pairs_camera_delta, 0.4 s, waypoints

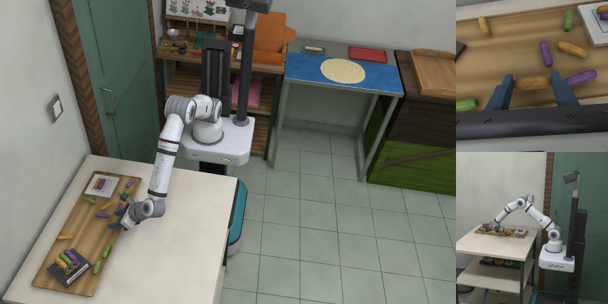R -449 268 1545, -80 29 53, 22 -68 70, 53. Base. Camera 2180, 5 -71 -71

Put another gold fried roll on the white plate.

position x=-27 y=-81 z=+33 rotation rx=+0.3 ry=+0.6 rz=+0.0 grip=-1 | base forward=+0 left=+0 turn_left=+0.0
